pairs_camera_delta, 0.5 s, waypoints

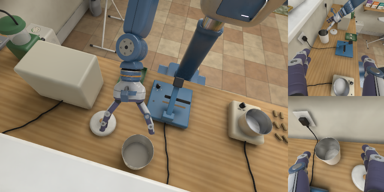R -51 97 475, -8 97 23, -100 -9 2, 126, tips 0 -75 146, 12 74 147, -12 74 147. L 386 0 339, -79 17 59, 15 -88 45, 126, tips 0 75 145, 12 -74 147, -12 -74 147. Camera 667, 9 -46 -88

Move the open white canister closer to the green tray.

R: position x=+26 y=+9 z=+22 rotation rx=+1.9 ry=-7.8 rz=-8.0 thumb thumb_x=+0 thumb_y=+0 thumb_z=+0 index index_x=+0 index_y=+0 index_z=+0 middle middle_x=+0 middle_y=+0 middle_z=+0 | L: position x=+0 y=+0 z=+0 rotation rx=-0.1 ry=-0.1 rz=+0.0
